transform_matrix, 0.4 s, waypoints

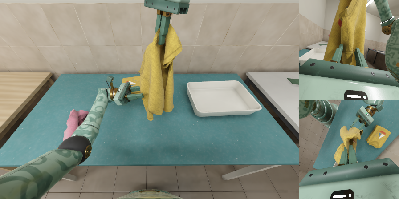R 502 -33 496, -9 10 -99, 71 71 1, 3. L 499 34 271, -19 -93 31, -98 20 -2, 37. Base. Head 0 49. Camera 127 0 644, 66 0 -75, 0 -100 0
right matrix: -0.702 0.707 -0.089 0.502 0.699 0.707 0.105 -0.033 0.137 0.011 -0.991 0.496; gripper: 0.003
left matrix: 0.046 -0.981 -0.191 0.499 0.307 0.195 -0.931 0.034 0.951 -0.016 0.310 0.271; gripper: 0.037
base: 0.000 0.000 0.000
head: -0.001 0.851

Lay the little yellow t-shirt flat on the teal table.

right matrix: -0.702 0.706 -0.089 0.502 0.699 0.708 0.104 -0.033 0.137 0.011 -0.991 0.496; gripper: 0.000
left matrix: 0.045 -0.981 -0.191 0.499 0.307 0.196 -0.931 0.034 0.951 -0.016 0.310 0.272; gripper: 0.022
head: -0.002 0.851
